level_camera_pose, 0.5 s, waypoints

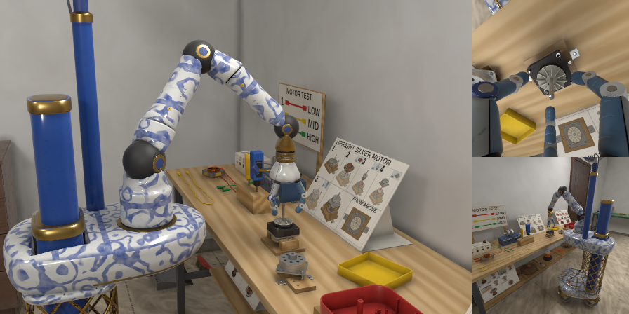R 147 526 1422, -1 100 0, 64 1 77, 72, tips 0 -44 147, 38 22 147, -38 22 147. Base. Camera 656, 0 25 97, 100 0 0
R537632605499600500564501577072t500500500i500500500m500500500 B500500500

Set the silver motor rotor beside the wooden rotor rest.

R536634606499600500564501577069t500503500i498499500m502499500
